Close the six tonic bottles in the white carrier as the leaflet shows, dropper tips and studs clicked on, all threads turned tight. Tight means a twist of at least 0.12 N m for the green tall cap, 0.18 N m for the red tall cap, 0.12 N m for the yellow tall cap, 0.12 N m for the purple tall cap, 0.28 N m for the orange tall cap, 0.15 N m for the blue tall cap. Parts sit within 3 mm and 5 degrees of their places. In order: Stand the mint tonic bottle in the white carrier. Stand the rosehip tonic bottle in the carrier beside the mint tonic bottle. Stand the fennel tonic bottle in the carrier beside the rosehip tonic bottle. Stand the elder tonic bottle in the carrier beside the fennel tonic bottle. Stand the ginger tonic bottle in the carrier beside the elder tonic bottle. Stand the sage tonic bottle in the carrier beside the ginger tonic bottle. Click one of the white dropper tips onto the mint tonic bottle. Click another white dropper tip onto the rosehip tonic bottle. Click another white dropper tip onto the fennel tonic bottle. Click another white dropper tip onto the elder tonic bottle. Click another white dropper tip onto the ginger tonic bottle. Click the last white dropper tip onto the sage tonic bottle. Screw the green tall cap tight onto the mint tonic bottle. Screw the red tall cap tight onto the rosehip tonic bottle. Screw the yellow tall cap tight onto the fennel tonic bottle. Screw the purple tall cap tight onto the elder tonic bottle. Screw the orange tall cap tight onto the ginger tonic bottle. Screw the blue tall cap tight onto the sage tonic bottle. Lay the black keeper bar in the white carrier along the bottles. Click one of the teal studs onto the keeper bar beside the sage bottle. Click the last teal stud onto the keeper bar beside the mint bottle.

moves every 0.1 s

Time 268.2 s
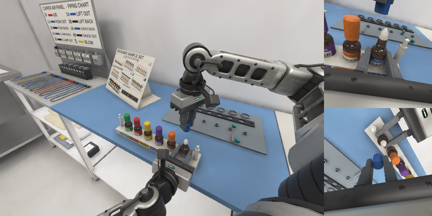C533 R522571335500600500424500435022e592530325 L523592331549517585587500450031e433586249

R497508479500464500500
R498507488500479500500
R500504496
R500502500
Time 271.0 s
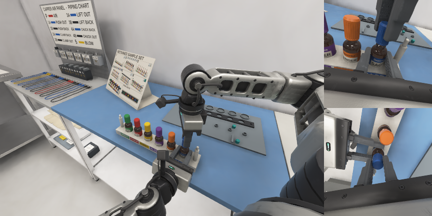C533 R522582330500600500510500599022e593533324 L523593332549517585587500450031e433586249

R500504500501553500500
R500504500501552500500
R500504500500552500500
R500504501500552500500
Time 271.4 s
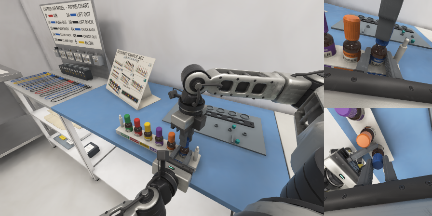C533 R522582330500600499577500564022e593533324 L523593332549517585587500450031e433587249

R500504500501552500500
R500504500501553500500
R500504500500553500500
R500504500500552500500e500497500 Le500500501
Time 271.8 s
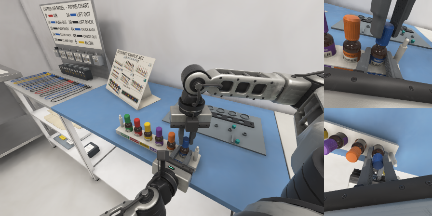C533 R522582330500600500600500492022e593533324 L523593332549517585587500450031e433587249

R500504500501552500500
R500504500500552500500
R500504501500552500500
R500504500500553499500
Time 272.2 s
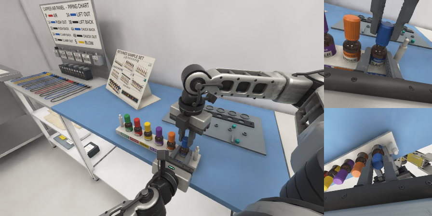C533 R522582330500600500566500424022e593533324 L523593332549517585587500450031e433587249

R500504500500549499500
R500504500500531500500
hold
hold
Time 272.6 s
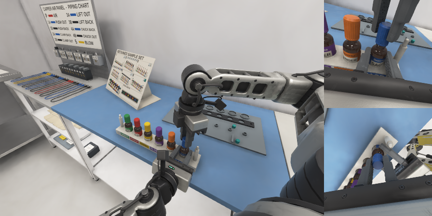C533 R522582330500600500534500406022e593533324 L523593332549517585587500450031e433587249

hold
R500504500500500499511
hold
hold
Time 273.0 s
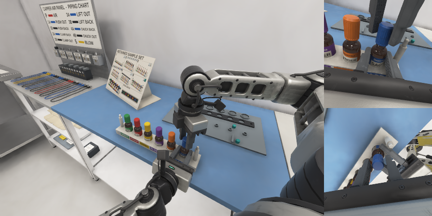C533 R522583330500600500534500406033e593533324 L523593331549517585586500450031e433586249

hold
R500499500500489500500
R500497500500468500500
R500497500500453500500
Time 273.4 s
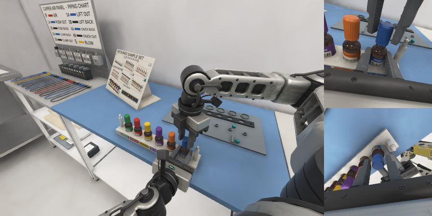C533 R522582330500600500561500421033e593533324 L523593331549517585586500450031e433586249

R500498500500449500500
R500500500500449500500e501497499 Le500501500
R500500500500448500500
R500499500500448500500
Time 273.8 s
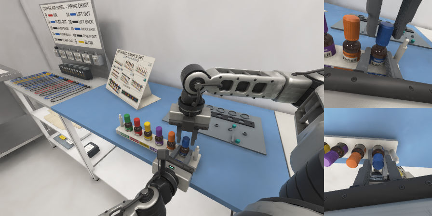C533 R522582330500600500599500486033e593532324 L523593331549517585587500450031e433586249

R500500500500448500500
R500501500500448500500
R500500500500448500500
R500500500500448500500
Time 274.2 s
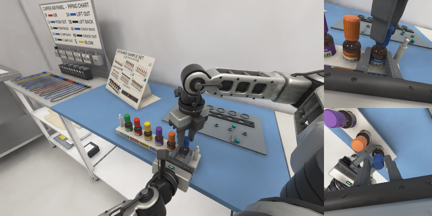C533 R522582330500600500580500560033e593533324 L523593331549517585587500450031e433586249

R500500500500449500500
R500500500500449500500e501497499 Le500501500
R501500500500448500500
R500500500500448500500
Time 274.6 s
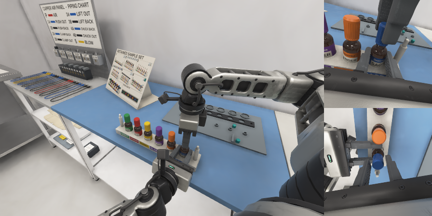C533 R522581330500600500515500599033e593532324 L523593331549517585587500450031e433586249

R500500500500448500500
R500500500500448500500
R500500500500448500500
R500500500500448500500
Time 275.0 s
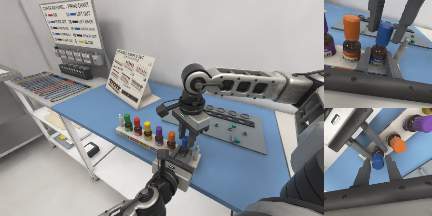C533 R522581330500600500441500581033e593533324 L523593331549517585587500450031e433586249

R500500500500449499500
R500500500500449499500
R500500500500448500500e500497500 Le500501500
R500500500500459500500
